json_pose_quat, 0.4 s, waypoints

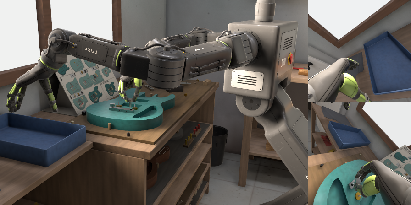R 456 200 114, 1 1 -100, 76 65 2, 10, tips 15 33 124, 24 59 125, 6 58 125, -10 43 56, -22 42 51. L 483 625 183, 0 0 -100, -89 -45 0, 96, tips 15 12 123, 21 -106 124, 4 -106 125, -13 -107 122, -28 -104 102. Base. Camera -333 1240 496, 52 -80 -29, -84 -55 1
{"right": {"position": [0.456, 0.200, 0.114], "rotation": [0.003, 0.417, 0.909, 0.008], "gripper": 0.010, "thumb": [0.015, 0.033, 0.124], "index": [0.024, 0.059, 0.125], "middle": [0.006, 0.058, 0.125], "ring": [-0.010, 0.043, 0.056], "little": [-0.022, 0.042, 0.051]}, "left": {"position": [0.483, 0.625, 0.183], "rotation": [0.000, 0.852, -0.524, -0.001], "gripper": 0.096, "thumb": [0.015, 0.012, 0.123], "index": [0.021, -0.106, 0.124], "middle": [0.004, -0.106, 0.125], "ring": [-0.013, -0.107, 0.122], "little": [-0.028, -0.104, 0.102]}, "base": [0.000, 0.000, 0.000]}

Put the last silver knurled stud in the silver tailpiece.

{"right": {"position": [0.456, 0.198, 0.113], "rotation": [0.002, 0.417, 0.909, 0.011], "gripper": 0.000, "thumb": [0.017, 0.050, 0.118], "index": [0.022, 0.050, 0.122], "middle": [0.006, 0.052, 0.122], "little": [-0.022, 0.042, 0.050]}, "left": {"position": [0.483, 0.624, 0.183]}}
